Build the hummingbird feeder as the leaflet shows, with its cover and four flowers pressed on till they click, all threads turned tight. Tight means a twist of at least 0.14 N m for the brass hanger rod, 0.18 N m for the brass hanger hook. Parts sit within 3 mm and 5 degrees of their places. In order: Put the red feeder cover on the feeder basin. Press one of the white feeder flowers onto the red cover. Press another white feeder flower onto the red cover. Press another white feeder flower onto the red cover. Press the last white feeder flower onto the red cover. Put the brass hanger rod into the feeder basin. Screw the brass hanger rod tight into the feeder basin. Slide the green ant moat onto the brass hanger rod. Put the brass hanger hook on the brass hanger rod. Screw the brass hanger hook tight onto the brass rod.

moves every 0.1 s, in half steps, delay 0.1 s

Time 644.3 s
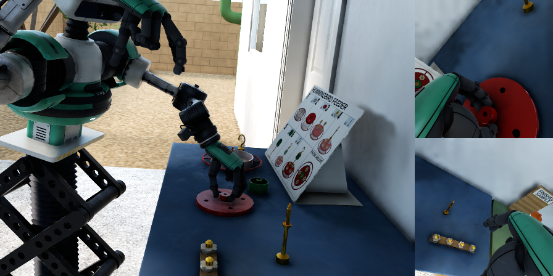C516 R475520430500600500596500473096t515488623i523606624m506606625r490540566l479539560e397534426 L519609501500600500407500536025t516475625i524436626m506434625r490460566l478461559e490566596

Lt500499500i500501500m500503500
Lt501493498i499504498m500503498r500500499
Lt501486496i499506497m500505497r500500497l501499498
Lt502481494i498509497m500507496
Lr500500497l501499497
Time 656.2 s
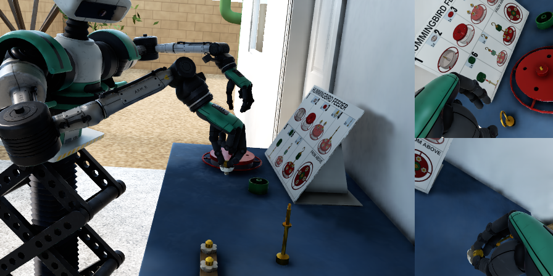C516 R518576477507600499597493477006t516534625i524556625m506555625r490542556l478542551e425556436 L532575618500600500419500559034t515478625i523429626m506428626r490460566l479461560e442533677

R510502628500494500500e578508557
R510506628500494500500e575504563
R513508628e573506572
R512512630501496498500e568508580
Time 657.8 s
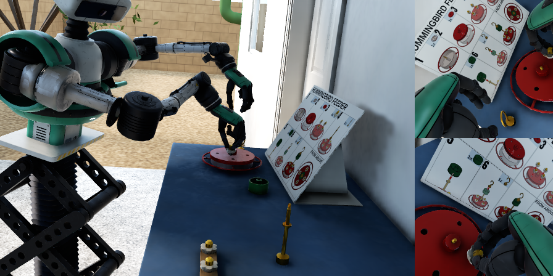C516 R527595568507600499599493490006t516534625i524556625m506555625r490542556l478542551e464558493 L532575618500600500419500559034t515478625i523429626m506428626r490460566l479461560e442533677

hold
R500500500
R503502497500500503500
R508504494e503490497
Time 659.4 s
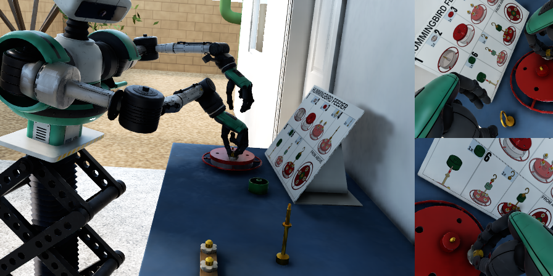C516 R530600566504600500599496490006t516534625i524556625m506555625r490543556l478542551e465554491 L532575618500600500419500559034t515478625i523429626m506428626r490460566l479461560e442533677

hold
R500508500
R500514500
R498520499
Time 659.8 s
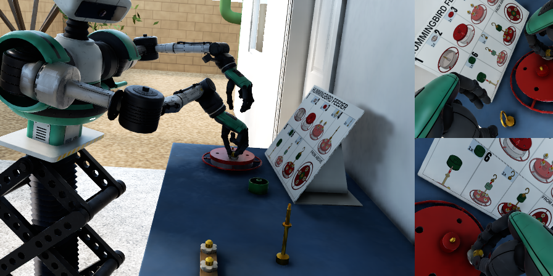C516 R530600566504600500599496490006t516534625i524556625m506555625r490543556l478542551e465554491 L532575618500600500419500559034t515478625i523429626m506428626r490460566l479461560e442533677

R500524500
R500524500
Rt501513495m500493497
hold
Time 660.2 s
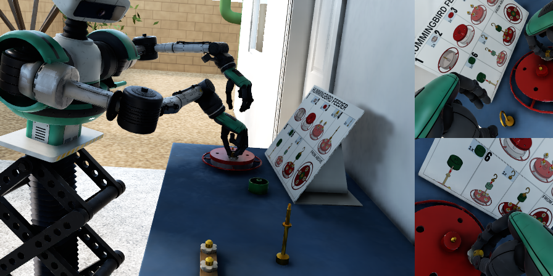C516 R530601566505600501599495490006t516534624i524556625m506555625r490543556l478542551e465554491 L532575618500600500419500559034t515478625i523429626m506428626r490460566l479461560e442533677

hold
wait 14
R500516500t500508498i499497499m500496499
R500512500t500501500i500499500m500499500
R500506500t500499500i500501500m500501500
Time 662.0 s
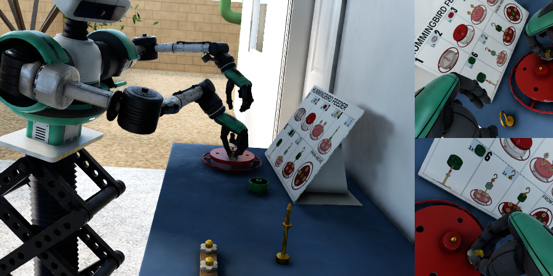C516 R530601566505600501599496490007t516534624i524556625m506555625r490543556l478542551e465554491 L532575618500600500419500559034t515478625i523429626m506428626r490460566l479461560e442533677

R498498499t500498500i500502500m500502500
R498482499t500497500i500502500m500502500
R498462496t500497500i500502500m500502500
R496458478t500493500i500509500m500510500r500499502l500499502
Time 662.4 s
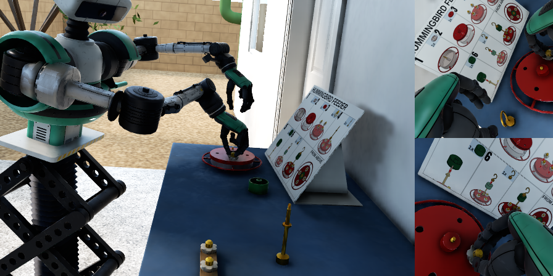C516 R530600566504600500599496490010t516532624i524558625m506557625r490543556l478542551e465554491 L532575618500600500419500559034t515478625i523429626m506428626r490460566l479461560e442533677

R494466452t500488500i500514500m500515500r500497504l501498503e495482451
R492476421t499489500i500514500m500515500r500498506l501498505e486486424
R489482397500500500500t499494500r500499503l500500504e474494405
R485486381r500500502l500500503e462498395
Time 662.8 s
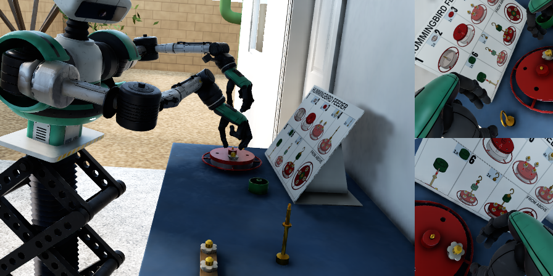C516 R528592556505600500599496490035t516521624i524571625m506571625r490540560l479540554e464551481 L532575618500600500419500559034t515478625i523429626m506428626r490460566l479461560e442533677

R484492372r500500502e449498391
R483496368l500500502e439498394
R484496366500500500500r500500502e431498400
R484498366r500500502e423498409
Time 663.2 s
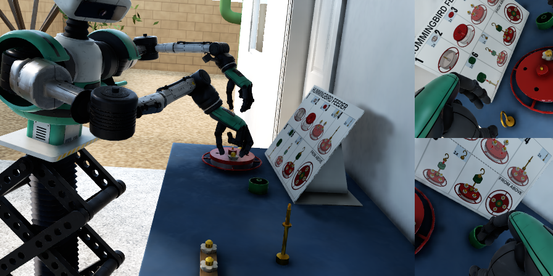C516 R525589529505600501599495490041t515519624i524575625m506574625r490540563l478540558e454550458 L532575618500600500419500559034t515478625i523429626m506428626r490460566l479461560e442533677

R485498368r500500502e418492418
R484498369498500499500r500500502l501499501e414490428
R484502369e412492437
R484502369e413490448
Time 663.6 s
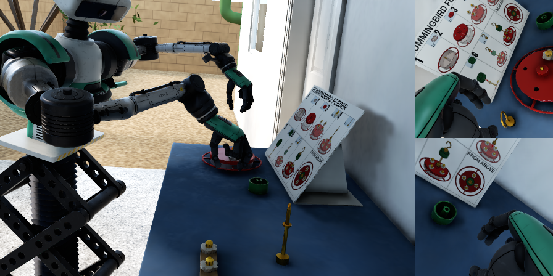C516 R521589505505600501599495490041t515519624i524575625m506574625r490540565l478540559e436549440 L532575618500600500419500559034t515478625i523429626m506428626r490460566l479461560e442533677

R485502368e413488456
R485502368e418486466
R484504369e423486473
R484504369
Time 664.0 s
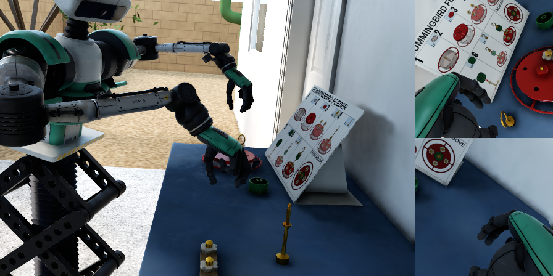C516 R518589476506600500599494490041t515519624i524575625m506574625r490540566l479539560e417546430 L532575618500600500419500559034t515478625i523429626m506428626r490460566l479461560e442533677

R483506368498500499500
R485508368
R485508368
R484510369
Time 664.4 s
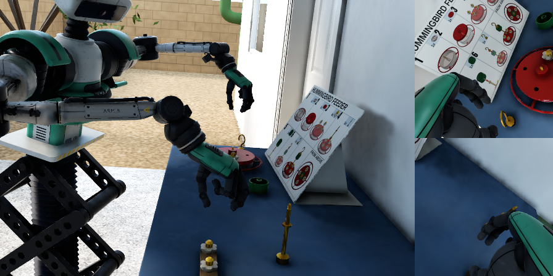C516 R513591444506600500599494490041t515519624i524575625m506574625r490540566l479539560e404544427 L532575618500600500419500559034t515478625i523429626m506428626r490460566l479461560e442533677

R484514372498502499500
R487518385
R489520400
R491524426
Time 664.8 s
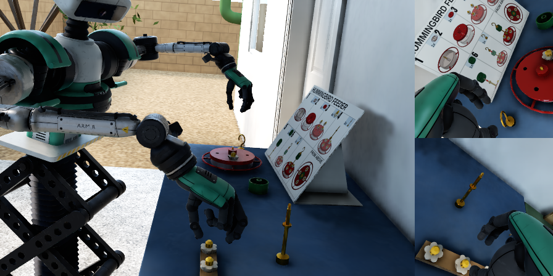C516 R510594417506600500599494490041t515519624i524575625m506574625r490540566l479539560e399544427 L532575618500600500419500559034t515478625i523429626m506428626r490460566l479461560e442533677

R492528451
R497518476
hold
hold
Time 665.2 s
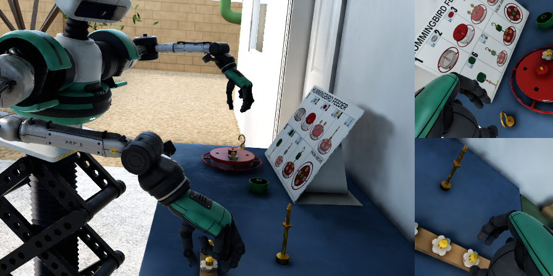C516 R508599405506600500599494490041t515519624i524575625m506574625r490540566l479539560e400546427 L532575618500600500419500559034t515478625i523429626m506428626r490460566l479461560e442533677

hold
R500506497t500502500i499497500m500498500
R501516496500500497500t500504500i499495500m500495500
R501522496t500504500i500495500e503498500
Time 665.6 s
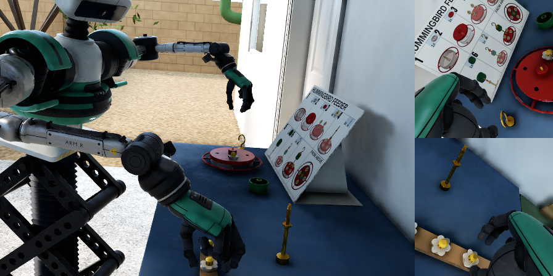C516 R508599405506600499599494490040t515519624i524574625m506574625r490540566l479539560e400546427 L532575618500600500419500559034t515478625i523429626m506428626r490460566l479461560e442533677

R500524497t500504500i500495500m500495500
R501520498t500503500i500495500m500495500
R500518500t500503500i500495500m500495500
R500510500t500503500i500495500m500495500
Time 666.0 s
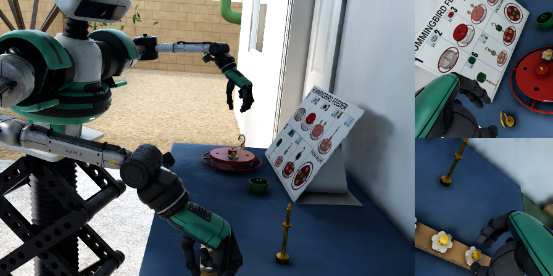C516 R508604405507600499599493490029t515524624i524567625m506568625r490540566l479539560e400546427 L532575618500600500419500559034t515478625i523429626m506428626r490460566l479461560e442533677

R499506502t500503500i500495500m500495500
Rt500504500i500495500m500495500
Rt500504500i500495500m500495500
Rt500504500i500495500m500495500
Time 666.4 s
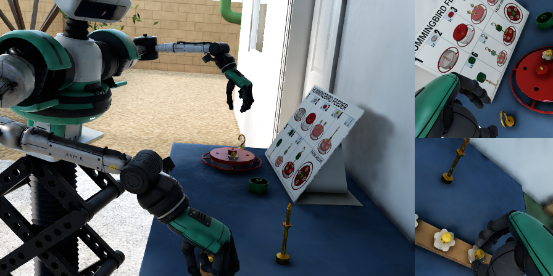C516 R508606405507600499599493490020t515527624i524562625m506562625r490540566l479539560e401546427 L532575618500600500419500559034t515478625i523429626m506428626r490460566l479461560e442533677

Rt500504500i500495500m500495500
Rt500504500i500494500m500495500
Rt500504500i500494500m500497500
Rt500502499i500498499m500499499
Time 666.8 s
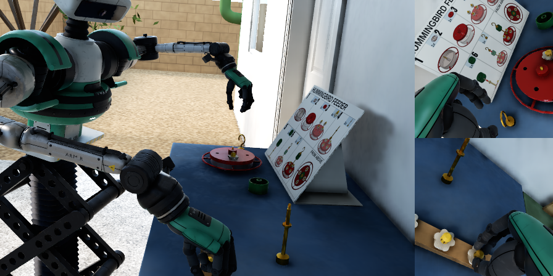C516 R508605405507600499599493490010t515531624i524556626m506557626r490540566l479539560e401546427 L532575618500600500419500559034t515478625i523429626m506428626r490460566l479461560e442533677

Rt500507498i499497498m500497498r500500498l500500499
Rt501511496i498496497m500495497r500500497l501500497
Rt501509497i499497498m500496498
R500496500t501509498i499496499m500495498r500500497l501500497
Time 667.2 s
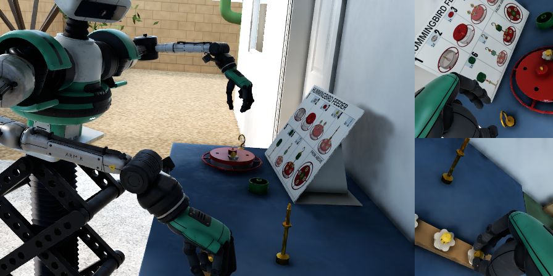C516 R508605405507600499599493490007t515533624i524554625m506556625r490540565l479539558e401546427 L532575618500600500419500559034t515478625i523429626m506428626r490460566l479461560e442533677

R500478500r500500497
R499458504l500500498
R499448523500498500500r500500497l500500498
R502448547
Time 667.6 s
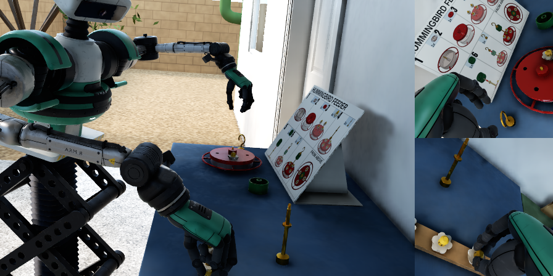C516 R508601405508600499599492490007t515533624i524554626m507556625r490540561l479539555e400545427 L532575618500600500419500559034t515478625i523429626m506428626r490460566l479461560e442533677

R505444576500496500500r500501497l500501498
R504444599500494503500t501510497i499495498m499494498l500501498
R504446615500494503500t501511496m499494497r500501498
R504452623500494500500t501513496i498494498m499493497r500501498l500501498
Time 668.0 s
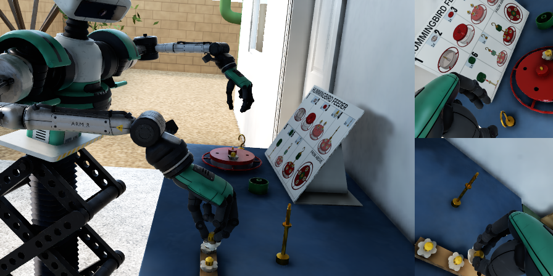C516 R509591417508600499599492492007t516533624i524554626m507556625r490540558l479540553e398543426 L532575618500600500419500559034t515478625i523429626m506428626r490460566l479461560e442533677

R504460629500494500500
R505466632502494501500r499501499l500501499e530494502
R503472633502494501500
R503476633502494501500
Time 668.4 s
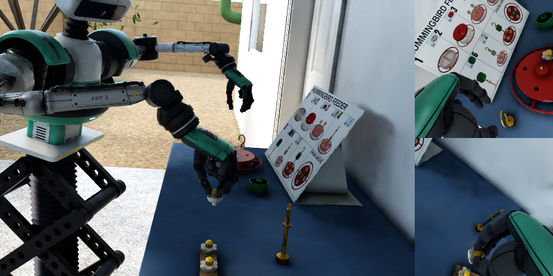C516 R510581444507600499600493496006t516533624i523554626m506555625r490541556l478541551e401542427 L532575618500600500419500559034t515478625i523429626m506428626r490460566l479461560e442533677

R505482634502494501500i499493497r500502500
R506484633500494500500
R505488634500494500500e578500523
R505492634502494501500e583498530
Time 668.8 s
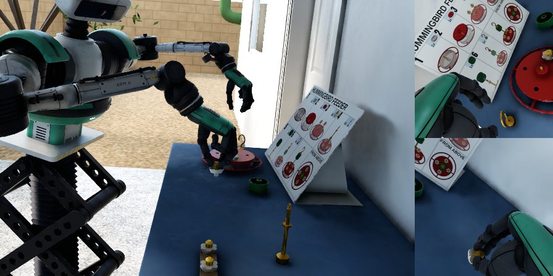C516 R512577476507600500600493500006t516533624i524554625m506555625r490543556l478542551e414543429 L532575618500600500419500559034t515478625i523429626m506428626r490460566l479461560e442533677

R504496636502494501500e589502541
R504500636500494500500e593504552
R503504633500494500500t500511497i499495498m500494497e590504558
R503508633500494500500e588504569
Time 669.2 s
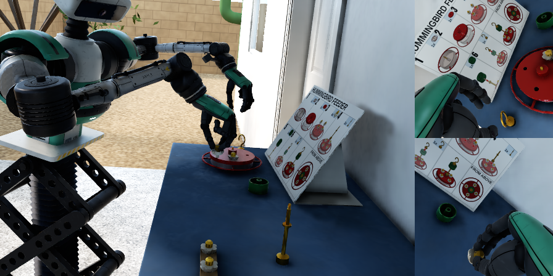C516 R513576505507600500600493505006t516533624i524554625m506555625r490543556l478542551e433543438 L532575618500600500419500559034t515478625i523429626m506428626r490460566l479461560e442533677

R505510634501494498500t500508498i499496499m500496498e585504579
R505514634501494498500e578504587
R503520633500494500500t500509498m500495498e572508594
R502524632500494500500t500511497i498495498e562508602
